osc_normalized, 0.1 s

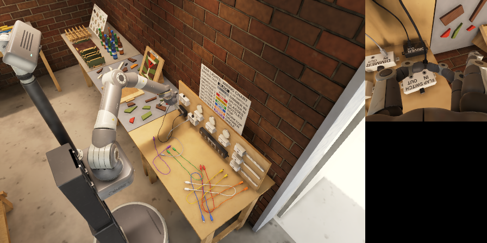R 707 413 1048, 45 31 -84, -1 94 34, 5, tips 0 -17 159, 30 107 171, 0 11 161, -30 93 177. Base. Camera 19 -713 2280, 38 56 -74, 83 -56 0

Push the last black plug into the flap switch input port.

[0.031, -0.003, 0.002, -0.005, 0.006, 0.010, 1.00, 0.000, 0.000, 0.000, 0.000, 0.000, 0.000, 0.000, 0.000, 0.000, 0.000, 0.000, 0.000, 0.000, 0.000, 0.000]
